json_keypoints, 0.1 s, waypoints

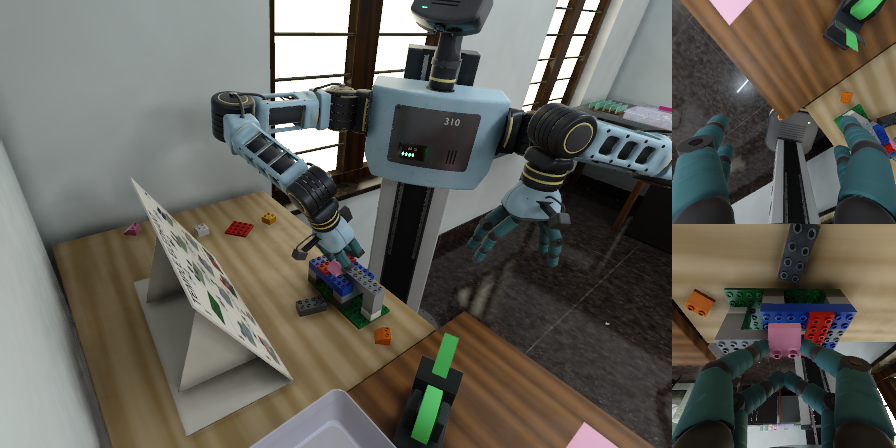R 373 -152 127, -39 28 -88, -62 -78 3, 25, tips 19 -20 130, 19 21 131, -19 5 125, -19 -5 125. L 432 151 251, -1 0 -100, 19 -98 0, 112, tips 19 66 131, 19 -66 131, -19 -66 131, -19 66 131. Base. Camera 1031 -84 624, -84 -12 -53, -19 98 8
{"right": {"points": [418.8, -184.9, 232.9, 386.5, -134.1, 126.8, 358.7, -169.1, 127.9], "thumb": [18.5, -19.5, 130.3], "index": [18.6, 21.4, 130.8], "middle": [-18.6, 5.1, 125.4], "ring": [-18.6, -5.2, 125.5]}, "left": {"points": [432.3, 150.4, 371.4, 444.2, 86.0, 251.2, 419.1, 215.3, 251.6], "thumb": [18.5, 66.1, 131.0], "index": [18.6, -66.1, 131.0], "middle": [-18.6, -66.1, 131.0], "ring": [-18.6, 66.1, 131.0]}, "base": [0.0, 0.0, 0.000]}

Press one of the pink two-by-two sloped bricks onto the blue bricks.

{"right": {"points": [421.3, -171.7, 214.8, 385.8, -125.0, 109.0, 366.7, -147.8, 109.6], "thumb": [18.5, 5.3, 119.2], "index": [18.6, -16.4, 109.8], "middle": [-18.6, -13.6, 113.8], "ring": [-18.6, 13.6, 113.9]}, "left": {"points": [432.5, 150.0, 371.3, 444.4, 85.5, 251.2, 419.3, 214.7, 251.5]}, "base": [0.1, 0.4, 0.000]}
